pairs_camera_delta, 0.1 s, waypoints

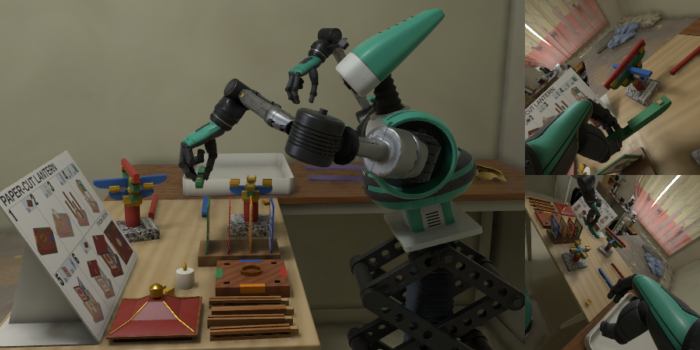R 130 -239 1829, 0 98 21, -88 10 -47, 40, tips 15 19 124, 24 74 125, 7 74 125, -10 40 66, -21 39 60. L -154 -1 1415, 0 98 22, 100 -1 2, 11, tips 15 -32 124, 23 -58 126, 6 -57 126, -9 -38 59, -21 -40 55. Base. Camera 498, 0 -98 -22

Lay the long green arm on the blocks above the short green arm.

R: position x=+0 y=+0 z=+0 rotation rx=+0.0 ry=-0.9 rz=-0.1 grip=-1 thumb thumb_x=+0 thumb_y=+0 thumb_z=+0 index index_x=+0 index_y=+0 index_z=+0 ring ring_x=+0 ring_y=+0 ring_z=-1 little little_x=+0 little_y=+0 little_z=+0 | L: position x=+32 y=-18 z=+39 rotation rx=-0.4 ry=-3.3 rz=-1.1 grip=-11 thumb thumb_x=+2 thumb_y=-19 thumb_z=-7 index index_x=-2 index_y=+9 index_z=-3 middle middle_x=+0 middle_y=+9 middle_z=-5 ring ring_x=+0 ring_y=+0 ring_z=+0 little little_x=+0 little_y=+0 little_z=+0 | base forward=+0 left=+0 turn_left=+0.0
